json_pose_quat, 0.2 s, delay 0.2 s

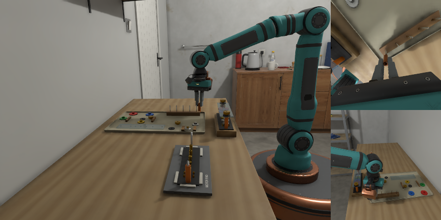R 574 -50 860, 0 0 -100, 79 -61 0, 12. Camera 871 1058 1160, -10 -96 -27, -99 12 -5
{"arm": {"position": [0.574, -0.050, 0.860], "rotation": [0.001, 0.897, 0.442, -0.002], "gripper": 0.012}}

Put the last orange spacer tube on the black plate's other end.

{"arm": {"position": [0.586, -0.013, 0.930], "rotation": [0.001, 0.897, 0.443, -0.002], "gripper": 0.000}}
